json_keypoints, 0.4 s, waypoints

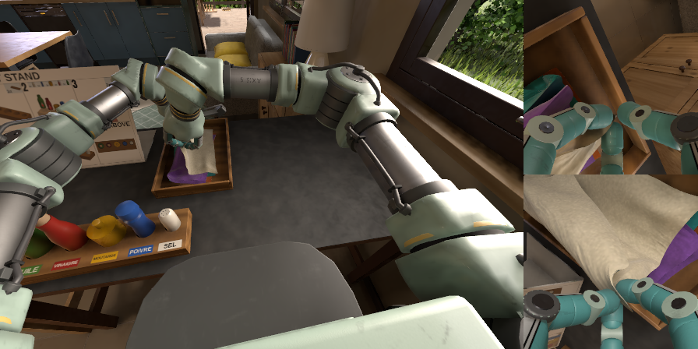R 558 127 142, 43 31 -85, -90 15 -40, 0, tips 0 -1 139, 9 8 148, -7 5 146. L 778 156 89, 58 -16 -80, 82 10 57, 5, tips 0 15 147, 8 -3 146, -8 -3 146. Base. Head -10 48. Camera 105 -13 478, 65 -12 -75, -17 -98 0
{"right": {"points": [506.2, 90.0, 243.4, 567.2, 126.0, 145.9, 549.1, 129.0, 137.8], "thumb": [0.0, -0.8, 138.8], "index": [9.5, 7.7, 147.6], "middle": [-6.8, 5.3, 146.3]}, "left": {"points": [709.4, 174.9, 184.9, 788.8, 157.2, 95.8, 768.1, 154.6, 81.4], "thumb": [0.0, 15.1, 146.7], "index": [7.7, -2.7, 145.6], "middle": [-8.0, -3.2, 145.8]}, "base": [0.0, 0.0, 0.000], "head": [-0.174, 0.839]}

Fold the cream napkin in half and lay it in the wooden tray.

{"right": {"points": [505.0, 103.6, 240.1, 568.1, 141.1, 144.7, 550.3, 144.4, 136.3], "thumb": [0.0, 4.8, 135.5], "index": [3.3, 1.6, 144.0], "middle": [-3.2, 2.5, 143.7]}, "left": {"points": [709.9, 181.6, 176.7, 787.1, 163.5, 86.1, 770.8, 161.6, 74.8], "thumb": [0.0, 14.4, 146.9], "index": [3.4, -2.5, 144.1], "middle": [-5.0, -2.6, 144.8]}, "base": [-0.4, 0.1, 0.000], "head": [-0.176, 0.839]}
